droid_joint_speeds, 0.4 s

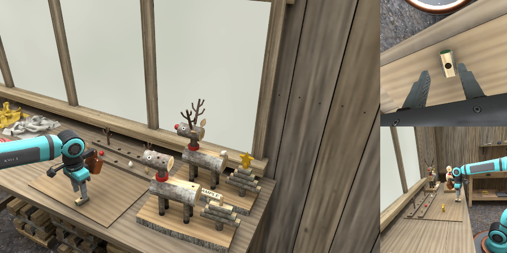R joints 18 -23 124 0 79 -10, 400 -111 73, 0 -1 -100, 13 99 -1, 46. Base. Camera -168 -979 930, 73 47 -50, 55 -84 1

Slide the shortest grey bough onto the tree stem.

[0.00, 0.00, 0.00, 0.00, 0.00, -0.01, 0.58, 0.000, 0.000, 0.000]
